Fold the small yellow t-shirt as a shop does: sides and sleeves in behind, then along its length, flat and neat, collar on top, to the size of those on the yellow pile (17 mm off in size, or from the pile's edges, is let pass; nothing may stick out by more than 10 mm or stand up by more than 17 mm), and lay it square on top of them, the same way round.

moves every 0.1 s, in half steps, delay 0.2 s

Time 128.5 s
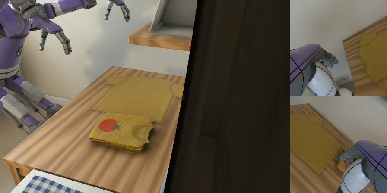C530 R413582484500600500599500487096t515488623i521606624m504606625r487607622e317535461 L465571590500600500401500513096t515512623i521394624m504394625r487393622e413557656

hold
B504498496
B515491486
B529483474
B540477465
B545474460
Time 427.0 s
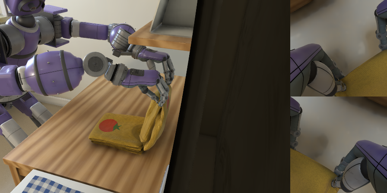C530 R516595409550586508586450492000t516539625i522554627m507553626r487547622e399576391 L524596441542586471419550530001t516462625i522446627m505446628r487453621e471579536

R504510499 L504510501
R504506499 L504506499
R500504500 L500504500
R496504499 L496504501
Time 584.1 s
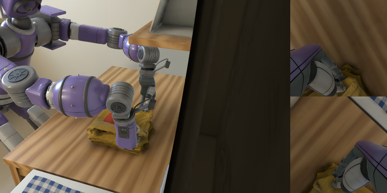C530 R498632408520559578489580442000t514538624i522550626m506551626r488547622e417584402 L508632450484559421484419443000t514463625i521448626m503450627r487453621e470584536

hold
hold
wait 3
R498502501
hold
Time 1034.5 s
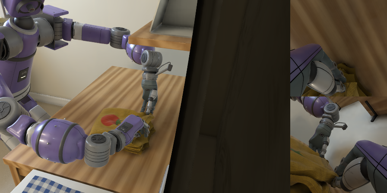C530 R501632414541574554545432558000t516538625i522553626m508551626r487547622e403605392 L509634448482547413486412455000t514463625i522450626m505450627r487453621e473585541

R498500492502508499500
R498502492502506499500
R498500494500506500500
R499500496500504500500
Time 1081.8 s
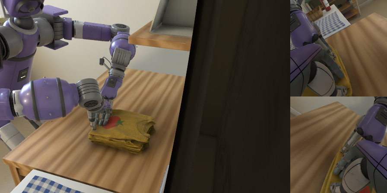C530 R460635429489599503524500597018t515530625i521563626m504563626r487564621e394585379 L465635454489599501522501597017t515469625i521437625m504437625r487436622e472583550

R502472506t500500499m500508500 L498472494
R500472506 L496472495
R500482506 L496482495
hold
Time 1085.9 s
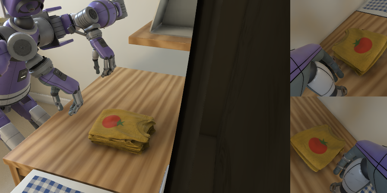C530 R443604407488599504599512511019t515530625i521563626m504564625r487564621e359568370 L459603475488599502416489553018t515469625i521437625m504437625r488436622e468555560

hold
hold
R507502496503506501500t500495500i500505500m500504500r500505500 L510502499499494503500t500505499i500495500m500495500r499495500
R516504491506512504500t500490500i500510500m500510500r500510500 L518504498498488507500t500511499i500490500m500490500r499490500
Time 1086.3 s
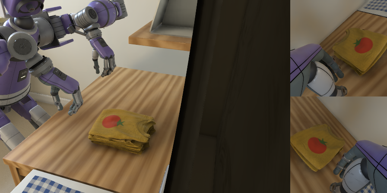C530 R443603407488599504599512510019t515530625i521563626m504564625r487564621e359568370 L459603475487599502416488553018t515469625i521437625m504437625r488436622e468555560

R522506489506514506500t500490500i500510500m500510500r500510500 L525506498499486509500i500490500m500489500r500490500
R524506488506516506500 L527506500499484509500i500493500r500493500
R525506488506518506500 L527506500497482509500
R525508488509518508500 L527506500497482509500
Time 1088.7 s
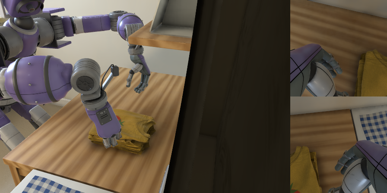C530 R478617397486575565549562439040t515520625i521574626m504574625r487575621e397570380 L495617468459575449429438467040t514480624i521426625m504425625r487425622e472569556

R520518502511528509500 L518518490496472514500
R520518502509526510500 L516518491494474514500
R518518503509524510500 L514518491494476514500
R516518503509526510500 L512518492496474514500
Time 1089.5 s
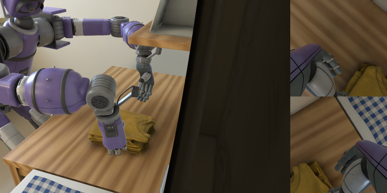C530 R487624398503563578513577438040t515520625i521574626m504574625r487575621e406575386 L502625464468563429461423450040t514480624i521426625m504425625r487425622e473575552

R511514507509520508500 L506514492497480509500
R510514505509518508500 L506516492497482509500
R509516508507518508500 L506516492497482509500
R509512508506518506500 L506512492497482509500
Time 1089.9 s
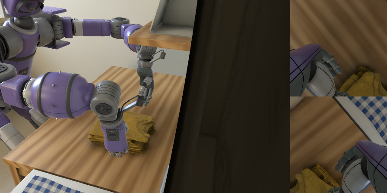C530 R490627400512558581499582442040t515520625i521574626m504574625r487575621e409576389 L504628461475558423475419447040t514480624i521426625m504425625r487425622e473576551

R506512506506516504500 L502512493497484509500
R506512506506512504500 L501512491498488507500
R506512511503506503500 L500514485
R505512517 L496518480
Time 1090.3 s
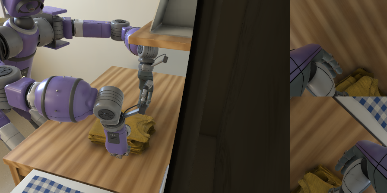C530 R491630401519555582488584447040t515520625i521574626m504574625r487575621e411578390 L505630459480555419487416447040t514480624i521426625m504425625r487425622e473578550

R504510518 L494516481500498500500
R504506518 L495510483
R503504516 L498502486
R504502513 L498498488
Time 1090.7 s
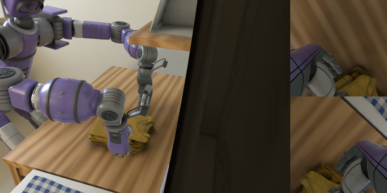C530 R492632405519554582488584447040t515520625i521574626m504574625r487575621e411579391 L504634455481555418488416447040t514480624i521426625m504425625r487425622e473580546

R504500511 L498496488
R504500511 L496494489
R504500511 L496494489
R502500512 L497494490
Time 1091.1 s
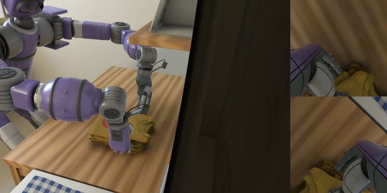C530 R493632408519554582488584447040t515520625i521574626m504574625r487575621e412580391 L503633453481555419488416447040t514480624i521426625m504425625r487425622e474580544

R501500510 L499496490
R502500508 L499496490
R502500508 L497498490
R502500508 L497500490
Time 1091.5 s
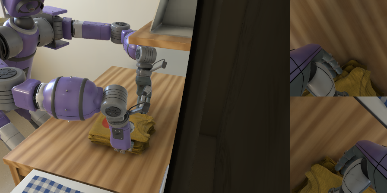C530 R494632410519554582488584447040t515520625i521574626m504574625r487575621e412580391 L503632451481555419488416447040t514480624i521426625m504425625r487425622e474579542

R501500508 L497500490
R502500508 L498500494
R502500506m500501500 L499500496
hold
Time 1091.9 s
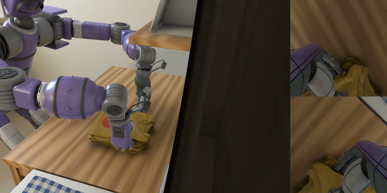C530 R494632411519555582488584447039t515520625i521574626m504574625r487575621e412580392 L502632449481555419488416447040t514480624i521426625m504425625r487425622e474579541

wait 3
Rm500502501
hold
R499500498
R499500496 L501500504
R498500492 L502500508
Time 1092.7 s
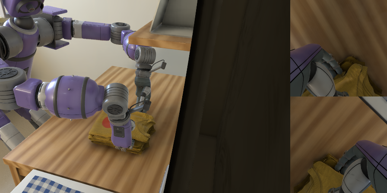C530 R494632412519554582488584447040t515520625i521574626m504574626r487575621e412580392 L502632448481555418488416447040t514480624i521426625m504425625r487425622e474579540

R497500490 L501500510
R496500487 L502500514
R495500485m500499500 L503500516
R495498485 L503498516
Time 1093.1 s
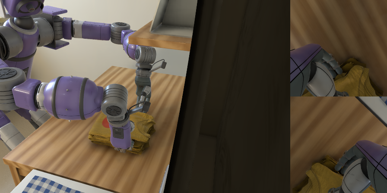C530 R493632410519554582488584447040t515520625i521574626m504575626r487575621e412580391 L503632451481555418488416447040t514480624i521426625m504425625r487425622e474579542

R495494485 L503494516
R495490483 L504490518
R495488483e496486495 L504488518
R495484483 L503484516
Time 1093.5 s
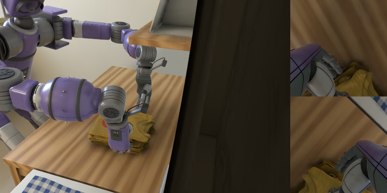C530 R492631406519554582488584447040t515520625i521574626m504574626r487575621e411579390 L503631454481555418488416447040t514480624i521426625m504425625r487425622e473579546

R495482485 L503482516
R497482490 L501484510
R498486492 L501486508
R499492496 L499490504
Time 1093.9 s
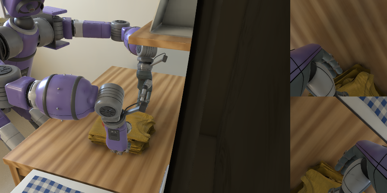C530 R491627403519554582488584447040t515520625i521574626m504574626r487575621e410577389 L504627457481555418488416447040t514480624i521426625m504425625r487425622e473578549

R499496498
hold
hold
R497498499498498501500 L499498503502504499500
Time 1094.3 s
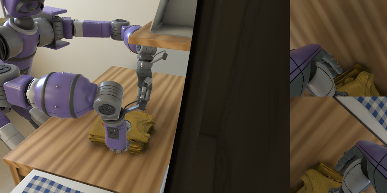C530 R491626402519554582488584447040t515520625i521574626m504574626r487575621e410576389 L504626458481555419488416447040t514480624i521426625m504425625r487425622e473577549

R495496497494494502500 L498494507504508499500
R491492492490488501500 L497490509510512497500
R487486492487484500500 L494488513513516494500e501478496
R482484489483480499500 L491486518515520493500e501474496
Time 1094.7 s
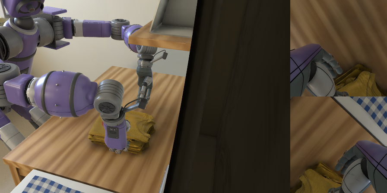C530 R490625402515558580490582443040t515520625i521574626m504574626r487575621e410575389 L503625459477558422484418444040t514480624i521426625m504425625r487425622e473576549

R479482486481476500500 L490482520516524491500
R477480488479474500500 L487480519520526489500
R478482490479472498500 L485480519519528488500
R476480491480470496500 L485480518517530486500
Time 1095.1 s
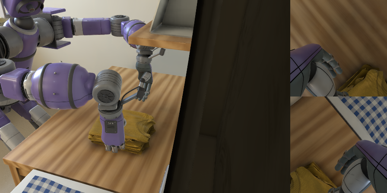C530 R485622399502569573501573431040t515520625i521574626m504574626r487575621e408571387 L500622464469569434468427439040t514480624i521426625m504425625r487425622e473570547

R475480493480470496500 L482480516517530486500
R478482497482472495500 L483484512515528489500
R481484500484472495500 L482484510511528490500
R482486504488474495500 L481486506510526491500
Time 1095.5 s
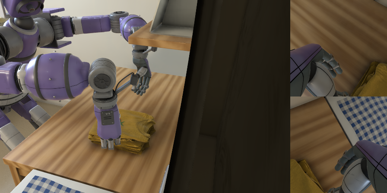C530 R479618397490579560519561423040t515520625i521574626m504574626r487575621e403567384 L496618468464579451448439440040t514480624i521426625m504425625r487425622e473566547

R481488506488474495500e482484489 L480486504508526491500
R479488507488474495500e477484488 L478488503508526491500
R478488509490472495500e477490488 L478488503507528489500
R478488509490472495500e477492488 L476488504507528489500
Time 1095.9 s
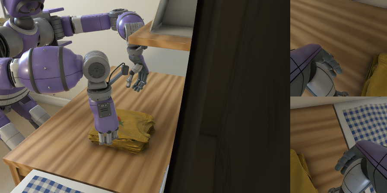C530 R475616397482585549537553423040t515520625i521574626m504574626r487575621e399564382 L492615470461585464433447448040t514480624i521426625m504425625r487425622e473563547

R478488509490472495500 L476488504507528489500
R476488510492470494500 L474488504505530490500
R474488510491468492500 L472488503505530490500
R472486511491468492500 L472488503505530490500e496480506
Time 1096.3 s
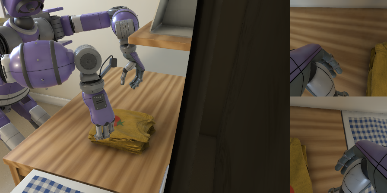C530 R470613399476589538556545430040t515520625i521574626m504574626r487575621e394563379 L487613471462589477419455462040t515480624i521426625m504425625r487425622e472561547

R472486511493470492500 L470488503503532489500
R474488510493470492500 L470488503503532489500
R472490511493468492500 L472488503503532489500
R471490509495470491500 L472488503501530491500
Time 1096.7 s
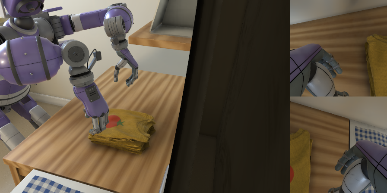C530 R463610401474593526574536443040t515520625i521574626m504574626r487575621e386563376 L480610472466593488408464482040t514480624i521426625m504425625r487425622e471557549

R471488509495470491500 L470490503501530489500
R472488511495470491500e463494491 L470490503499530490500
R474490510497470490500 L472490503499528492500
R471490509498470492500 L472490503499528492500
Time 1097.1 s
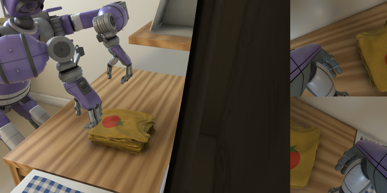C530 R457608403476596516587528460040t515520625i521574626m504574626r487575621e379563373 L474608473472596496404472503040t515480624i521426625m504425625r487425622e471556552

R473490509498472492500 L472490503499528492500
R475492508498474492500 L474490504498528492500
R475492508499476492500 L474492504498526492500e494490514
R475492508499476492500 L476492504498524492500
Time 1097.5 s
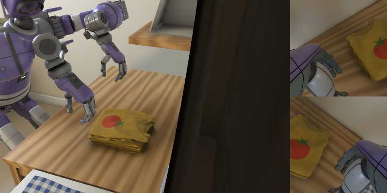C530 R452606404480597509595522479040t515520625i521574626m504574626r487575621e371564371 L468606474478597501405478524040t515480624i521426625m504425625r487425622e470556554

R477492507500478494500 L478492503498522494500
R481494506500480494500 L480494502498520494500
R483496505500482494500 L482494502496518495500
R485496505501484496500 L484494501497516497500
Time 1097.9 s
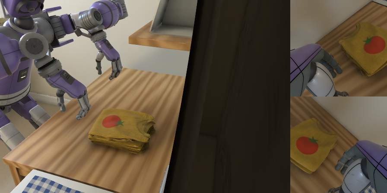C530 R447605406484599506599516496040t515520625i521574626m504574626r487575621e364565370 L463604475483599503410484540040t515480624i521426625m504425625r487425622e469554557

R487494504501486496500 L484496503499514496500
R489496504499488498500 L488498502499512496500
R490498503499492498500 L490498501497510499500
R494498502501494497500 L494498502
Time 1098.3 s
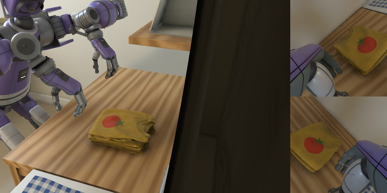C530 R444604407487599504599513507040t515520625i521574626m504574626r487575621e360566370 L460603475487599502414488550040t515480624i521426625m504425625r487425622e468555559

R496498501 L496498501500502500500
R498500501500498500500
hold
hold
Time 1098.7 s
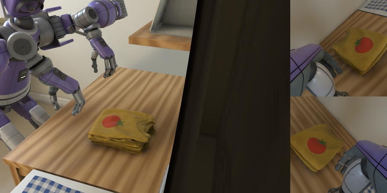C530 R443603407488599504599512510040t515520625i521574626m504574626r487575621e359566370 L459603475487599502416488552040t515480624i521426625m504425625r487425622e468555560

L502500499499502498500t501499500i500501500r500502500
L502502499499504498500t501493499i500504499m500502499
L504504499497506497500t500499500i500501500m500501500
L507506496496508495500t500493500i500504500m500502500
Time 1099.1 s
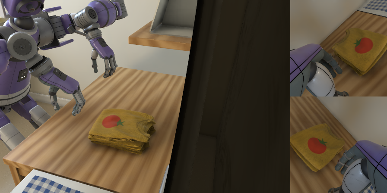C530 R443603407488599504599512510040t515520625i521574626m504574626r487575621e359566370 L459603475488599502416489554038t515479624i521427625m504425625r487426622e468555560

L508506493496512493500t500502501i500500501
L508508493494514494500t500497500i500502500
L511510494491516492500t500504500i500499500
L513510494491518490500t500503500i500499500
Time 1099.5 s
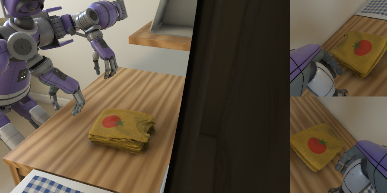C530 R443603407488599504599512510040t515520625i521574626m504574626r487575621e359566370 L461604474492600499421494561033t515476624i521429626m504427625r487427622e468557562

L514512491491520490500
L514514491489522491500
L514514491486524490500e490524528
L516516491486526490500e490522533
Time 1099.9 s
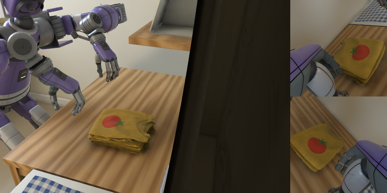C530 R443603407488599504599512510040t515520625i521574626m504574626r487575621e359566370 L464607472499600493431504572036t515479624i521428626m504427625r487427622e467562567

L518516490484526490500
L518516490482526491500
L518518492482526491500
L520520491481528493500
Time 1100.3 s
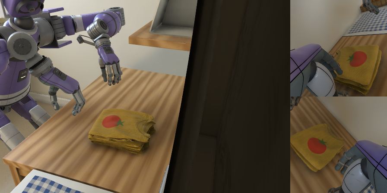C530 R443603407488599504599512510040t515520625i521574626m504574626r487575621e359566370 L468610469504598481447518583036t515479624i521428626m504427625r487427622e465568574

L520520491481530493500
L520520491481530493500
L518520492480528496500
L519520494480528496500
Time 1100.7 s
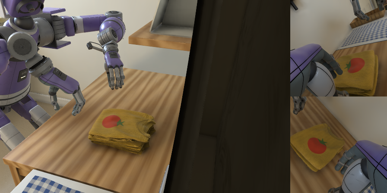C530 R443603407488599504599512510040t515520625i521574626m504574626r487575621e359566370 L472615467503594467468532589036t515479624i521428626m504427625r487427622e462573579

L517520495480526496500e497496505
L517516495482522497500e501504497
L519516494485520499500e501534497
L519520494485522499500e498572494
